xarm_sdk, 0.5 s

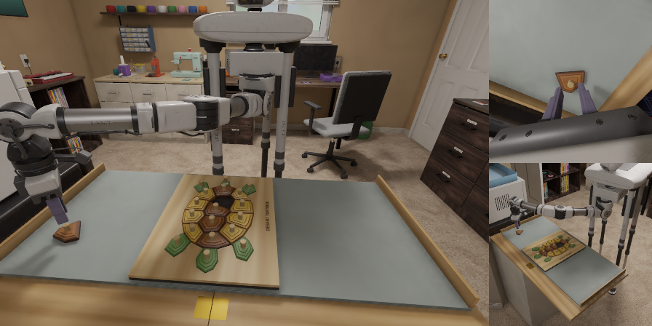R 655 -545 73, 0 1 -100, 89 46 0, 29. Base. Camera 1147 -193 449, -86 14 -48, 16 99 1
arm.set_servo_cartesian([654.9, -544.8, 73.4, -180.0, -0.5, 117.3])
arm.set_gripper_position(222)
base.move(0.0, 0.0, 0.0)

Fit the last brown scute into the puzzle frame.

arm.set_servo_cartesian([655.4, -546.3, 70.3, -180.4, -0.1, 117.6])
base.move(0.1, 0.1, 0.0)
